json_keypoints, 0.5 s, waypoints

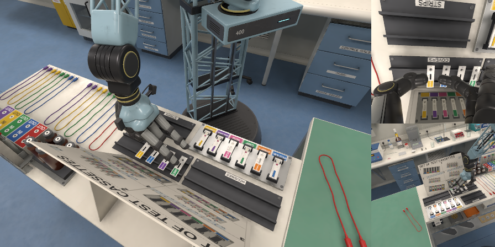R 405 -522 42, 5 4 -100, 80 60 7, 20, tips 0 -23 158, 30 122 159, 0 20 160, -30 125 157. Camera 818 -538 565, -62 22 -75, 40 92 -5
{"arm": {"points": [398.1, -526.4, 161.4, 388.4, -533.6, 40.3, 420.6, -509.5, 43.1], "thumb": [0.0, -23.2, 157.7], "index": [30.3, 122.0, 159.5], "middle": [0.0, 20.5, 160.0], "ring": [-30.3, 124.9, 156.7]}}

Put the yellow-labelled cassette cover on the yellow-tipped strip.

{"arm": {"points": [395.2, -529.8, 155.1, 385.3, -537.6, 34.0, 417.7, -513.4, 36.6], "thumb": [0.0, -23.3, 157.7], "index": [30.3, 126.0, 155.5], "middle": [0.0, 20.6, 159.9], "ring": [-30.3, 125.3, 157.0]}}
